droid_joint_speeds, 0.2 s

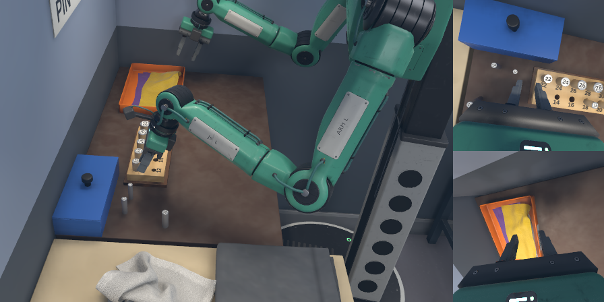R joints 20 13 -4 95 17 -95 85, 634 -302 125, 31 6 -95, -93 -18 -31, 45. L joints 14 22 -17 101 15 -87 30, 600 292 94, 37 6 -93, 19 -98 1, 28. Torso joints 797. Base. Camera 272 1252 899, 9 -80 -60, -98 -18 8

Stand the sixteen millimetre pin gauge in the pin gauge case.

[0.00, 0.00, 0.00, 0.00, 0.00, 0.00, 0.00, 0.59, -0.35, 0.28, 0.26, 0.29, 0.22, 0.07, -0.10, 0.72, 0.000, 0.000, 0.000, 0.00]
